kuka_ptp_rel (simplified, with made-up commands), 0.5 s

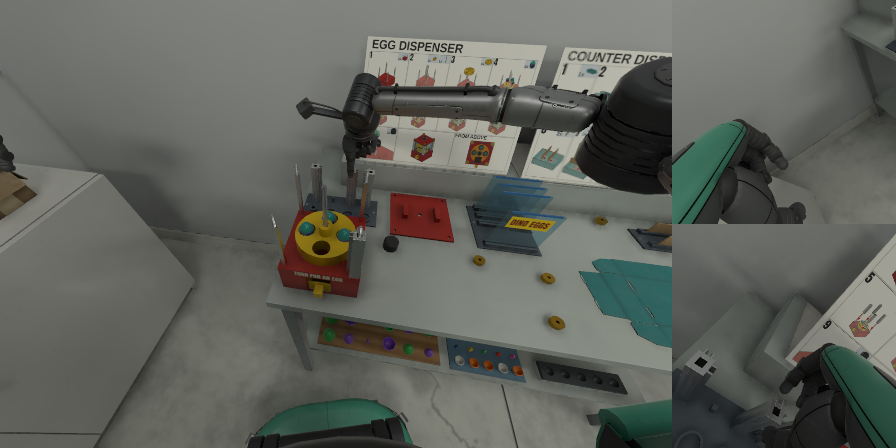R joints 105 28 -106 81 63 -67 78, 641 -108 937, -1 0 -100, 97 -26 -1, 23, tips 15 21 124, 15 73 125, 7 43 74, -10 40 66, -21 39 59. L joints 103 95 -75 106 97 -73 -3, 453 440 1088, 0 0 -100, -97 25 0, 24, tips 15 -20 124, 15 -74 125, 7 -43 74, -10 -40 66, -21 -39 59. Torso joints 245. Base. Head -6 41. Camera 136 -9 1295, 66 -8 -75, -11 -99 1

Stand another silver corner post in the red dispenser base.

R: PTP_REL {A1 -0.83, A2 0.13, A3 -0.23, A4 0.18, A5 -0.88, A6 0.50, A7 0.62}
R: GRIP(18.1)
R: SET_thumb({thumb_x -0.1, thumb_y 3.3, thumb_z 0.0})
R: SET_index({index_x 0.0, index_y -3.9, index_z 0.0})
L: PTP_REL {A1 0.02, A2 -0.09, A3 0.05, A4 -0.09, A5 -0.01, A6 -0.08, A7 0.01}
L: GRIP(23.0)
